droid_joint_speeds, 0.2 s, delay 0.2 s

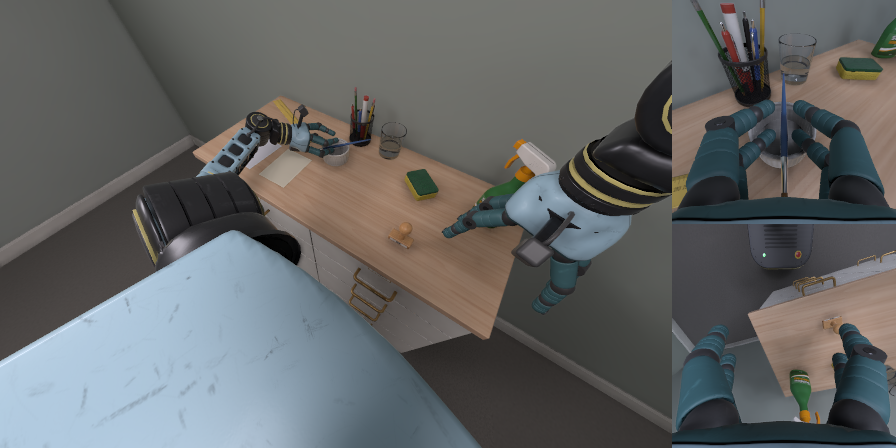R joints 110 16 -83 104 111 -96 1, 348 21 262, 0 0 -100, 0 100 0, 112, tips 19 -66 131, 19 66 131, -19 66 131, -19 -66 131. L joints -20 45 37 81 -69 58 -164, 467 545 71, 86 -36 -37, -38 -92 1, 18, tips 19 17 131, 19 -17 131, -19 -17 131, -19 17 131. Torso joints 717. Camera 96 57 544, 34 42 -84, 78 -63 0

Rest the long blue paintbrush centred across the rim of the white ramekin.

[0.00, 0.00, 0.00, 0.00, 0.00, 0.00, 0.00, 0.00, 0.000, 0.000, 0.000, 0.000, 0.000, 0.000, 0.000, 0.000, 0.000, 0.000, 0.000, 0.000, -0.12, 0.08, 0.15, 0.19, -0.01, 0.01, 0.23, 0.84, 0.000, 0.000, 0.000, 0.000, 0.000, 0.000, 0.000, 0.000, 0.000, 0.000, 0.000, 0.000, 0.000]
